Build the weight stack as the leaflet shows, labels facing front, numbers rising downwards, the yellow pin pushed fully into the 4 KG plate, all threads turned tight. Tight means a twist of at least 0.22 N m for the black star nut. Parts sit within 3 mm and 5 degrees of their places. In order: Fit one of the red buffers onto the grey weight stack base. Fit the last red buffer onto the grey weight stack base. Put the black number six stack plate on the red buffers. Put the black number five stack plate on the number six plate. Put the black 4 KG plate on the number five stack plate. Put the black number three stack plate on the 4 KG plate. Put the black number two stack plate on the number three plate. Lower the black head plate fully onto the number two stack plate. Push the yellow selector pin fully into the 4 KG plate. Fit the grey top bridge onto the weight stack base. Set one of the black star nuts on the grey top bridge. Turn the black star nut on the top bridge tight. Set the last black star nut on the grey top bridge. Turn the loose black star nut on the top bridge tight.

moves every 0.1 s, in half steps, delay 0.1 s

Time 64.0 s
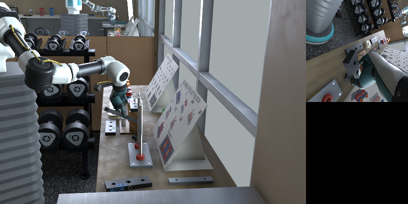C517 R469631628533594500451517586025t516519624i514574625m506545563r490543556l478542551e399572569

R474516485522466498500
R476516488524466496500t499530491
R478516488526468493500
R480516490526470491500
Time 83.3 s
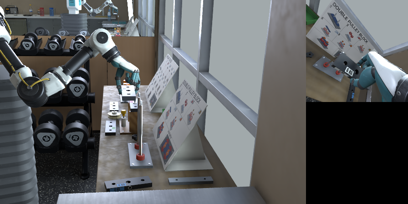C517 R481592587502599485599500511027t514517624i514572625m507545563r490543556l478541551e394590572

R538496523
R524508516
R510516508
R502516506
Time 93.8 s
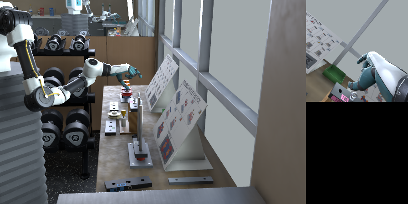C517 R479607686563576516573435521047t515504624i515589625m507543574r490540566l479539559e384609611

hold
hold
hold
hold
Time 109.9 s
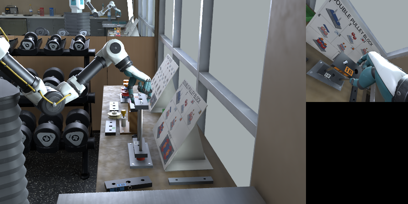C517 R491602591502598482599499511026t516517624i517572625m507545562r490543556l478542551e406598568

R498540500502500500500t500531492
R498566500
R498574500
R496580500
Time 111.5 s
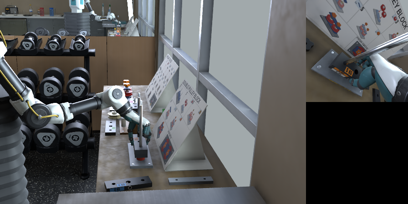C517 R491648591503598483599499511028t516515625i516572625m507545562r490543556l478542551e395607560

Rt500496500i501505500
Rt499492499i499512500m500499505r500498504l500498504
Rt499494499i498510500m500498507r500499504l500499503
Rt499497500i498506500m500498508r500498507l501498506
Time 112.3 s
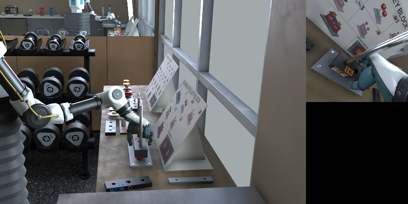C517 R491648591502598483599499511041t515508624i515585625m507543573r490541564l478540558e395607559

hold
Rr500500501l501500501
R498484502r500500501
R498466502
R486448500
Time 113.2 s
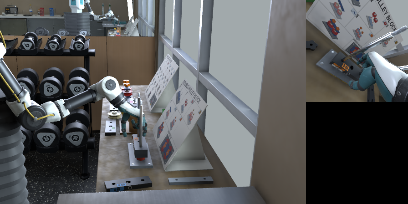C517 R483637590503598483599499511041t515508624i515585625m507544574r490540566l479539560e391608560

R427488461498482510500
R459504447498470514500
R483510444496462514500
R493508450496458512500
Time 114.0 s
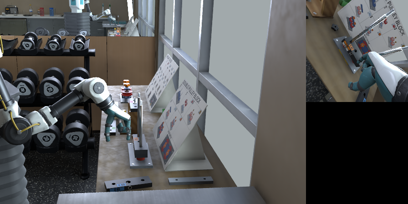C517 R470636574499598479586512549046t515505624i515589625m507544574r490540566l479539560e385614538

R497490472496456504500
R497490472496458504500
R495490474496458502500
R494488478496458502500
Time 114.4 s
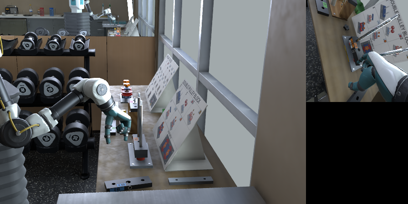C517 R470635568503597476568516572046t515505624i515589625m507544574r490540566l479539560e390612524

R492488480496456502500
R492488480496456504500
R492490478496458504500
R494490478496458504500
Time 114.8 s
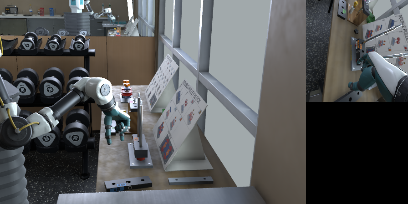C517 R469633564509596475544519588046t515505624i515589625m507544574r490540566l479539560e394607511

R492490478496458504500
R492490478498456504500
R494492478498456504500
R497494474500456504500
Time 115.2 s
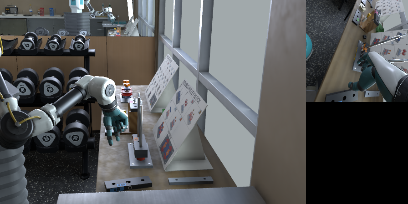C517 R468632559514596476517522596046t515505624i515589625m507544574r490540566l479539560e400599500

R499494472502458504500
R505498466504458506500
R511500458506458506500
R523506448512462506500
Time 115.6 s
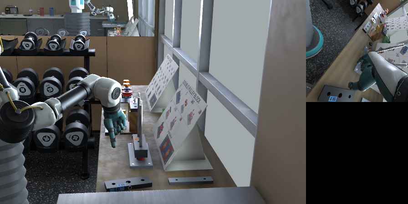C517 R468632553517597481489521597046t515505624i515589625m507544574r490540566l479539560e405588489

R533512437516468506500
R545524425520478504500
R552536417524490500500
R546546423522500498500
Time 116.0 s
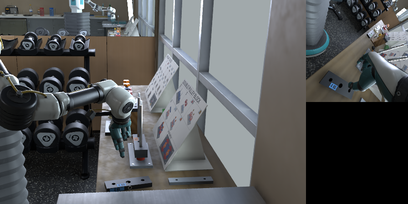C517 R475635541516599495469510595046t515505624i515589625m507544574r490540566l479539560e410575481

R529550437516504500500
R513538462510504500500
R502518484
R500504498
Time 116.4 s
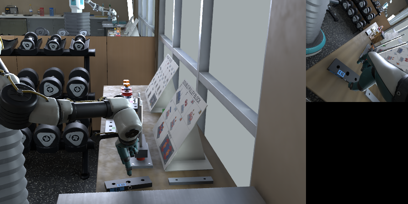C517 R481644530517598505471500596046t515505624i515589625m507544574r490540566l479539560e411574481

hold
hold
R498496502
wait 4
R500496502
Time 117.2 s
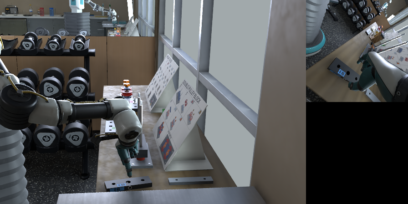C517 R481644530517598505472500596046t515505624i515589625m507544574r490540566l479539560e411574481

hold
hold
hold
R498522506
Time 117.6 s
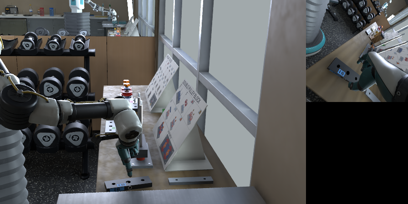C517 R482644530517598505472500596046t515505624i515589625m507544574r490540566l479539560e411574481

R500546510500498500500
R502564512
R506562508
R504554506
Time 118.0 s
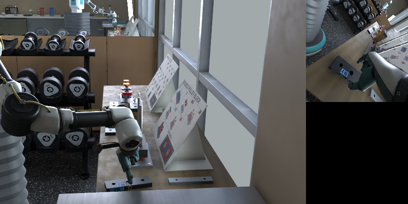C517 R482653531516598506471499596046t515505624i515589625m507544574r490540566l479539560e410582487

R502540504
R502520502
R500506500
hold
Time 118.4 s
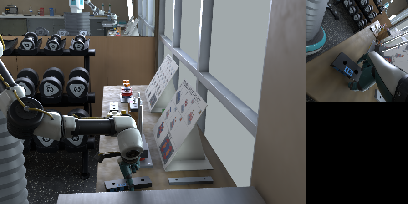C517 R483660532517598505471500596047t516505624i515589625m507544574r490540566l479539560e411587494

Rt499507500i500494500
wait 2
Rt500506500i500493500
Rt500506501
hold
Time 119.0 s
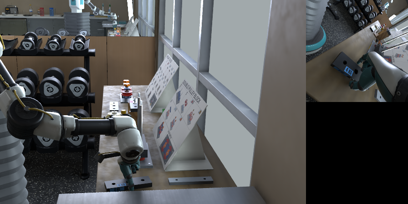C517 R483660532517598505471500596041t514508624i514586625m507544574r490540566l479539560e411587494

Ri501494500
Ri501494500
hold
Rt500499500i500495501
Ri500495501
Ri500495500
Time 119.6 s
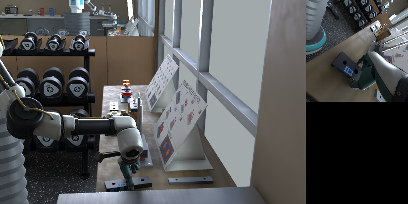C517 R483660532517598505471500596038t515509625i515580625m507544574r490540566l479539560e411587494

Rt501499500i501494500
hold
Ri501494500
hold
Ri500494500
Ri500494500
Ri500493500
Ri501492500
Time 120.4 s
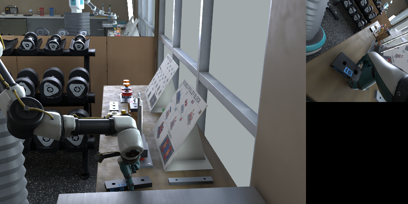C517 R483660532517598506470499595037t515507625i514576626m507544574r490540566l479539560e411587494

hold
Ri501490499
Ri501489499
hold
Rt500506500i502490498
Rt501519498i504479494m500500497r500500497l500500498
Rt502530496i506468489
Rt502531494i505467487m500500497r500500497l501500497
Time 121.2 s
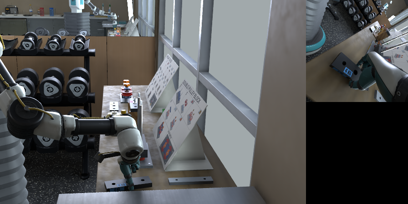C517 R483660533517598506470499596032t515510624i515571626m507544573r490540565l479539559e411587494

Rt502532494i503468488m500500497r500500497
Rt501532493m500500497l501501498
Rm500500497r500500497l500500498
Rt505531493m500500497l500500498
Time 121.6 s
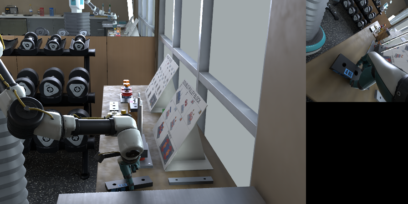C517 R483660532516598506471499596028t513512624i516568625m507544569r490540562l479540556e411587494

Rm500500497r500501497l500500498
hold
R500496498t506531494m500500497r500501497l500501498
R500482498
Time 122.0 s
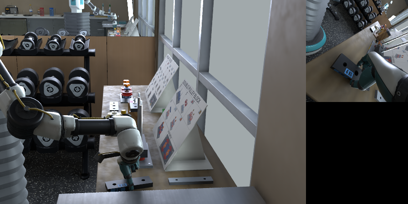C517 R482660532516598506470499595028t513512624i515568625m507544565r490541558l479540553e411587494

R500464500496502500500
R500442506496502500500i505470488m500501499r500501499l500501499
R494432514488504502500t499532493
R482432524478508506500
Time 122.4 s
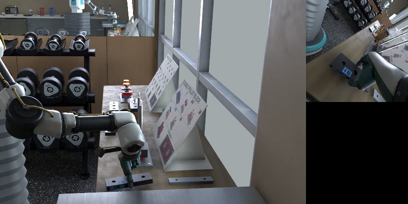C517 R483655532516599504471501596029t519512624i520567626m507544563r490542557l478541552e411585491

R477442532470514507500
R477452536468520503500t507531494i496469487r499501499
R481458536468526499500
R483458538470530495500t510531494
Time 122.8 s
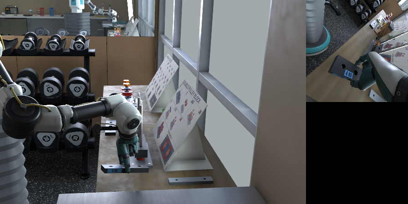C517 R479646537512598484480518596029t514512624i518568626m507545563r490543556l478542551e410584489

R485458536474532493500t504531493i506470488
R487458536478534490500t499531493
R489456534482536488500
R489456532486536486500
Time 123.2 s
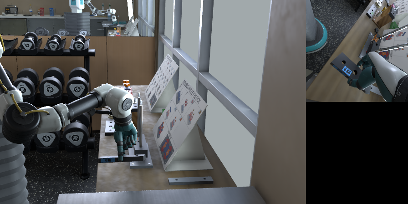C517 R477639542511593466503534594028t522513624i514568625m507545563r490543556l478542551e407591494

R491456532490538486500t497530494
R491456532494538484500
R493456532496538484500t496530494i506469488
R491456530498538484500
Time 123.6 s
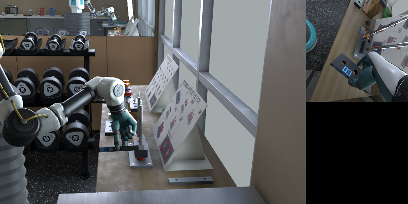C517 R476632548510590458529537588029t520513625i515568625m507545563r490543556l478542551e404598502

R491456530500540486500
R491456530502538486500
R491456530502538486500t497531493
R489456530504538488500
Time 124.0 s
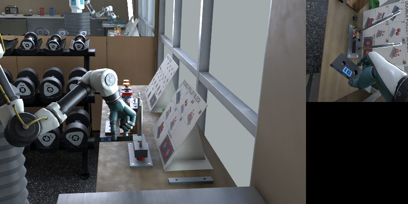C517 R475625553508590457554533577029t519512625i514568625m507545563r490543556l478542551e401604511

R489454532506540488500
R489454532508538488500
R491452532510538488500
R491450534510538488500
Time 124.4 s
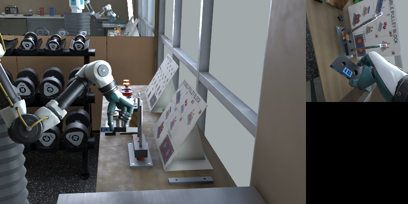C517 R473618559504591460575524562029t517512624i514568625m507545563r490543556l478542551e398608524

R489448536510538490500
R489448540512538490500
R489444542514538490500
R491440544514536490500t498530493i506468487
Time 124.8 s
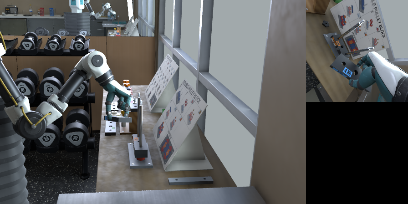C517 R472610566501594467590514542029t517512624i515568625m507545563r490543556l478542551e397610539

R491434546516536490500
R495430550516534490500
R499430548516530490500
R503436544512524492500
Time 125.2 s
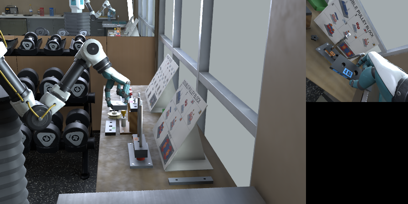C517 R471599575501597478598504521029t515512624i515567625m507545563r490543556l478542551e397607556

R505450532508516494500
R502470516
hold
hold
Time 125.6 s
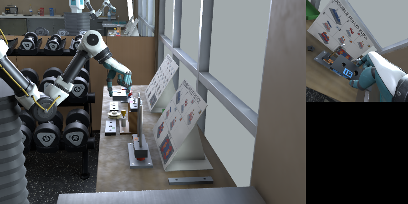C517 R472593581502598482599500512029t514512624i515567625m507545563r490543556l478542551e399603566

hold
hold
hold
hold
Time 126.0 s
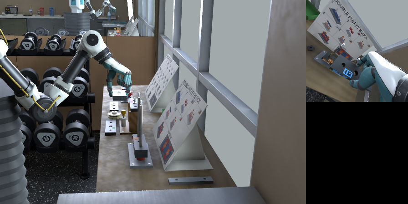C517 R472593580502598482599500512029t514512624i515567625m507545563r490543556l478542551e398603566

hold
hold
hold
hold
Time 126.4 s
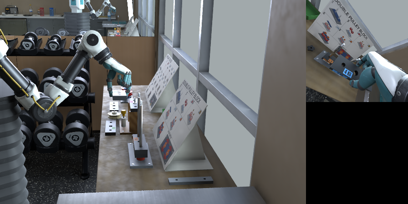C517 R472593580502598482599500512029t514512624i515567625m507545563r490543556l478542551e398603566

hold
hold
R518488512506502500500
R541486527512502500500
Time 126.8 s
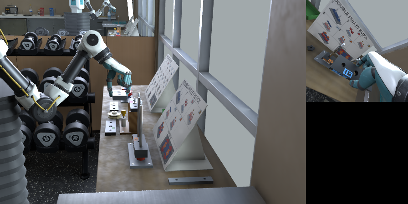C517 R472593580502598482599500512029t514512624i515567625m507545563r490543556l478542551e398603566

R563484537516502500500t502532494i505470488
R569486539516502500500
R561486535514502500500
R551486531512502500500
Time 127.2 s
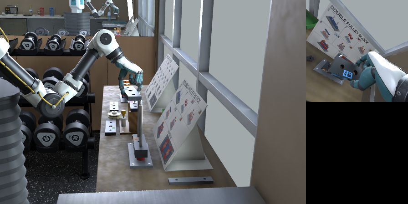C517 R485592587501600492599500510028t511512624i522567626m507545563r490543556l478542551e406599565

R534496523510500500500t507531494
R522506514t509531494
R508516506504500498500t510531494i497469487
R500518504
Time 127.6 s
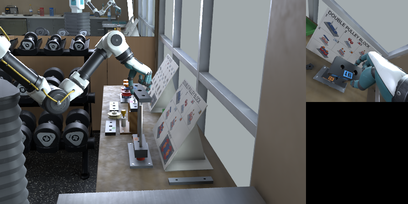C517 R492594592500600497599500510028t512513624i523567626m507545563r490543556l478542551e411595565

R496518502t508531494
R496522502
R498508500i502470488
hold
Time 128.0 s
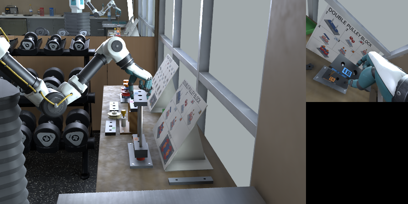C517 R492599592501600498600499510029t519512625i518567626m507545563r490543556l478542551e409598563

hold
Ri498469486
hold
R496488504
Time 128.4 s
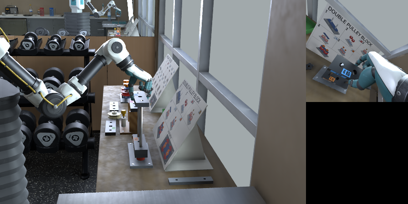C517 R492600592501600498600499510029t518512625i517567626m507545563r490543556l478542551e409598563

R496490502498498500500i505471489
R496490500498498500500
R496490500496496500500
hold
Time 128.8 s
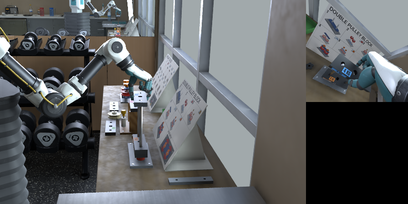C517 R492600592501600497599499511029t519512625i518567626m507545563r490543556l478542551e409598563

R496492502498496500500
R496496502498498500500
R496502502
R496504502
